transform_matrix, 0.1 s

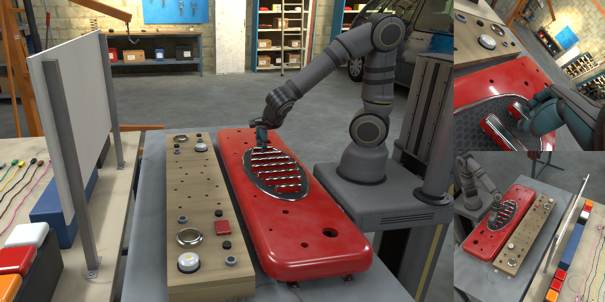R 346 -129 937, -1 -1 -100, 3 -100 1, 12, tips 12 25 104, 19 50 105, 4 50 105. Base. Camera 623 846 1374, -15 -90 -41, -99 16 0
matrix: 0.999 0.031 -0.011 0.346 0.031 -0.999 -0.012 -0.129 -0.012 0.011 -1.000 0.937; gripper: 0.012; thumb: 0.012 0.025 0.104; index: 0.019 0.050 0.105; middle: 0.004 0.050 0.105
base: 0.000 0.000 0.000

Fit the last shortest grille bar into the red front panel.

matrix: 0.999 0.032 -0.011 0.346 0.032 -0.999 -0.013 -0.129 -0.012 0.012 -1.000 0.938; gripper: 0.017; thumb: 0.012 0.022 0.104; index: 0.019 0.053 0.105; middle: 0.004 0.053 0.105
